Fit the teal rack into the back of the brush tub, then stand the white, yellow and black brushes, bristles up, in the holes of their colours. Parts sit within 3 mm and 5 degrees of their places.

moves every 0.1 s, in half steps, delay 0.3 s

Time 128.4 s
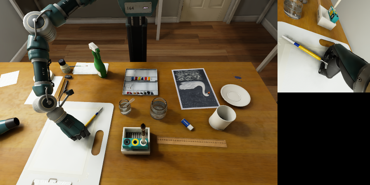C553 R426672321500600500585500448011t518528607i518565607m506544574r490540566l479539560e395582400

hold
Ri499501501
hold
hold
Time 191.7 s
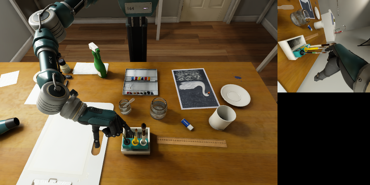C553 R475620296528579445595487530071t515488623i515606624m506543574r490540566l478539560e411574388

R460486540500528500500
R452506543500530500500
R463522526500530500500e460480532
R484530505500526500500
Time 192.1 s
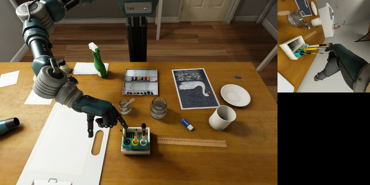C553 R468615302518579442598488514071t515488623i515606624m506543574r490540566l478539560e398568395

R504530492500522500500
R509528489500518500500
R510522491
R508518492
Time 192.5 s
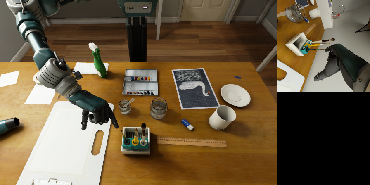C553 R463621304507579439599487495071t515488623i515606624m506543574r490540566l478539560e393565399

R506512494
R506508496
R508502500498500502500
R508500504
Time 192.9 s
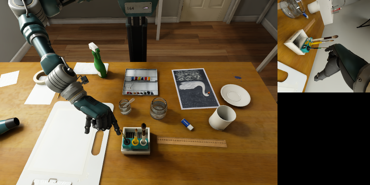C553 R464625302505579439599487490071t515488623i515606624m506543574r490540566l478539560e396566397

R508496506
R506498506
R506498504
R506498504
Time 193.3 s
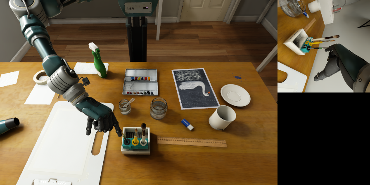C553 R465625302504579439599488490071t515488623i515606624m506543574r490540566l478539560e396565396

R508498504
R508498506
R508498506
hold
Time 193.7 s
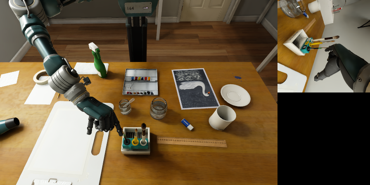C553 R466625302504579439599488490071t515488623i515606624m506543574r490540566l478539560e397565396

hold
hold
hold
hold
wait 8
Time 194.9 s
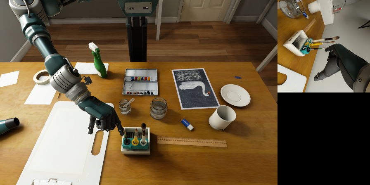C553 R467625302504579439599488490071t515488623i515606624m506543574r490540566l478539560e397564396

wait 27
R504498504
R506498504502500500500
R506498502
R506498502
hold
hold
R500498502
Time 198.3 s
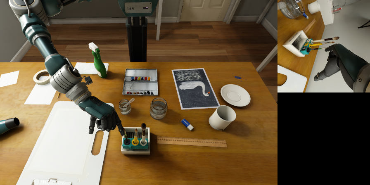C553 R468625302504580440599488490071t515488623i515606624m506543574r490540566l478539560e397564396

R498498500
R496498500
R496498500
R492496502
R490494503
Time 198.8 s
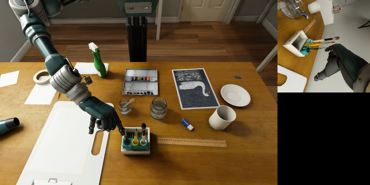C553 R467625302504580440599488490071t515488623i515606624m506543574r490540566l478539560e397564396

R490492505
R492492506
R496494506
R500496504
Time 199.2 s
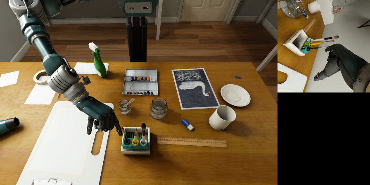C553 R465624302504580440599487490071t515488623i515606624m506543574r490540566l478539560e396565397

hold
hold
hold
hold
hold
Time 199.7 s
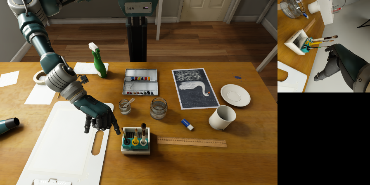C553 R464624303504580440599488490071t515488623i515606624m506543574r490540566l478539560e395564397

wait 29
R502498502500502498500
R502500502497504490500
R500502504495504482500
R498506504491508474500
R498504502488512469500
R500506502488516467500
R502504502488520467500
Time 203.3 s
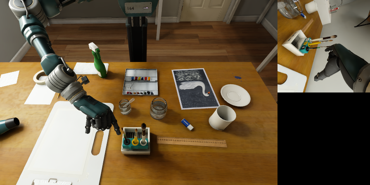C553 R464624303510577437597479488071t515488623i515606624m506543574r490540566l478539560e392571400

R506504504488522469500
R510502503490526470500
R512498503493528474500
R518494503497532478500
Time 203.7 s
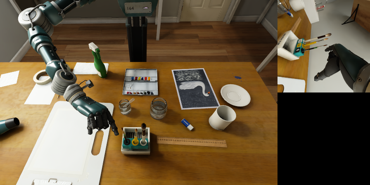C553 R464625302519568429587455479071t515488623i515606624m506543574r490540566l478539560e390586407

R524490503501534482500
R528484501507534484500
R528482501513534487500
R528478501518534493500
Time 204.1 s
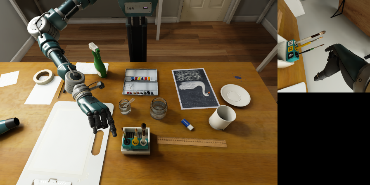C553 R466624302514563423571440464071t515488623i515606624m506543574r490540566l478539560e390590408

R532474502524532497500
R534472500528528497500
R536472498530526496500
R536470498532524496500
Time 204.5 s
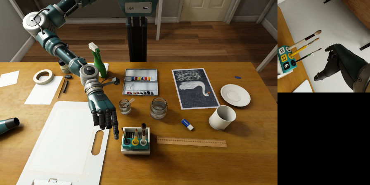C553 R471621302502570428555439442071t515488623i515606624m506543574r490540566l478539560e395580399

R536468496534522496500
R536466496536518494500e552440463
R538466496536516494500
R538464494536516494500
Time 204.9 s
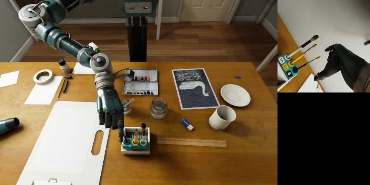C553 R478616302493584446540453422071t515488623i515606624m506543574r490540566l478539560e404569391

R538466494538514492500
R536466494538514490500
R532470494534512490500
R530474496530510492500
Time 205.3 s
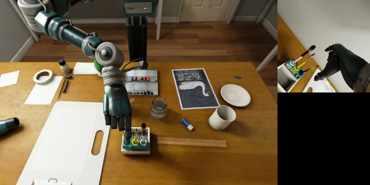C553 R487609301493596474527476407071t515488623i515606624m506543574r490540566l478539560e416559385

R524480499524506493500
R518486499518504495500
hold
R504498502
